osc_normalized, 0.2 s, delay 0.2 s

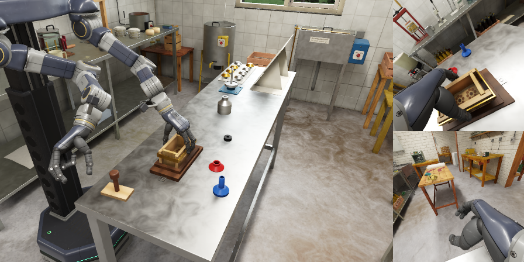R 524 -361 170, 57 -40 -72, -55 -83 3, 49, tips 15 15 124, 24 79 125, 6 79 125, -10 40 66, -22 39 59. L 637 3 71, 1 -8 -100, -100 0 -1, 88, tips 15 5 125, 24 -98 126, 6 -98 125, -10 -43 56, -22 -41 51. Base. Camera 1056 -748 669, -35 78 -53, 91 42 1

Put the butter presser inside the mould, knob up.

[0.000, 0.000, 0.000, 0.000, 0.000, 0.000, -0.05, -0.001, 0.003, 0.006, 0.000, 0.000, 0.000, 0.000, 0.000, 0.000, 0.000, 0.000, 0.000, 0.000, 0.000, 0.000, -0.003, 0.007, 0.120, 0.000, 0.000, 0.000, -0.93, 0.000, 0.000, 0.000, 0.000, 0.000, 0.000, 0.000, 0.000, 0.000, 0.000, 0.000, 0.000, 0.000, 0.000, 0.000, 0.000, 0.000, 0.000]
